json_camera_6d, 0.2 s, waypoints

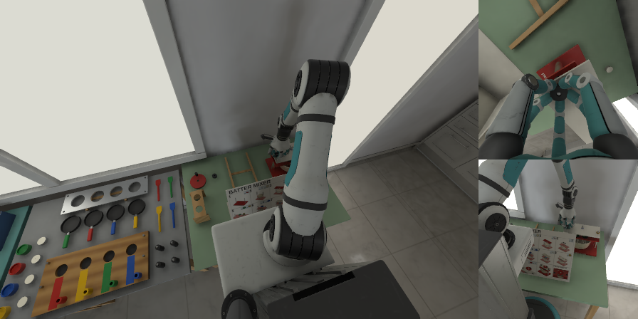R 220 -30 1009, 0 56 83, 95 -25 17, 25, tips 0 -19 145, 18 -10 144, 15 15 145, -10 19 146, -20 -2 145. Base. Camera 1794, 0 -56 -83
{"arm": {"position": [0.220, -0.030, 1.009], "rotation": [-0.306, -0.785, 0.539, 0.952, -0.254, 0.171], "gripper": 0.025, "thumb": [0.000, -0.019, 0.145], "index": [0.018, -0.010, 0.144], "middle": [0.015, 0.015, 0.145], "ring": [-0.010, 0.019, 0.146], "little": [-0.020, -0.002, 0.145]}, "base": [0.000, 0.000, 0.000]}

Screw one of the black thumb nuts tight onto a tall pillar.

{"arm": {"position": [0.219, -0.030, 1.009], "rotation": [-0.292, -0.788, 0.541, 0.956, -0.242, 0.164], "gripper": 0.028, "thumb": [0.000, -0.021, 0.145], "index": [0.020, -0.011, 0.144], "middle": [0.017, 0.016, 0.145], "ring": [-0.010, 0.021, 0.145], "little": [-0.021, -0.001, 0.144]}, "base": [0.000, 0.000, 0.000]}
